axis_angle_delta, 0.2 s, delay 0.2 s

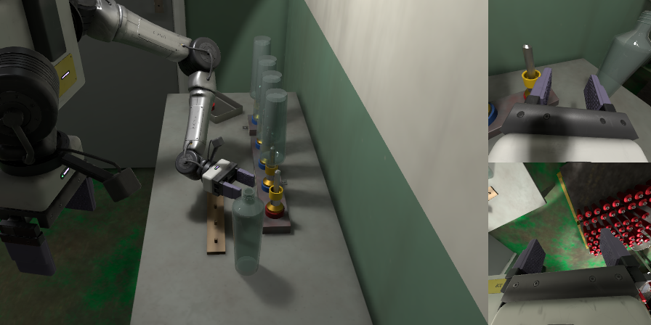R 363 -478 540, 0 0 -100, 0 -100 0, 94. L 495 112 153, 92 -40 0, -40 -92 0, 57. Base. Camera 627 -823 915, -11 80 -59, 99 15 2

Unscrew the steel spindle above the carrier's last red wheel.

right position: 0.0 0.0 0.0; rotation: -0.92 0.39 -0.01 0.1
left position: 6.6 5.3 0.7; rotation: -0.02 0.01 1.00 9.8; gripper: 3.6
base: 0.0 0.0 0.0
